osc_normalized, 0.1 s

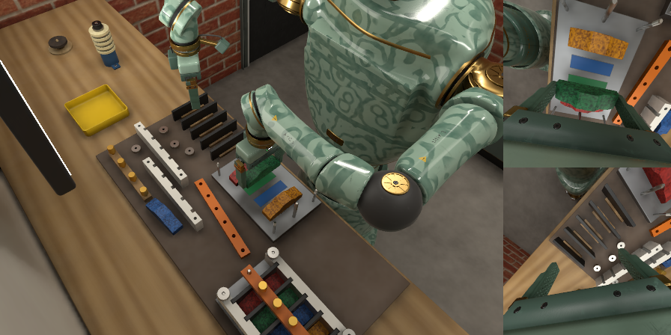R 397 -298 954, 0 0 -100, 51 86 0, 110. L 401 -29 886, 0 1 -100, 100 0 0, 105. Base. Camera 738 325 1597, -37 -43 -82, -76 65 1

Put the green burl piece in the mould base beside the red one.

[0.000, 0.000, 0.000, 0.000, 0.000, 0.000, -1.00, 0.001, 0.000, -0.046, 0.000, 0.000, 0.000, -0.80, 0.000, 0.000, 0.000]
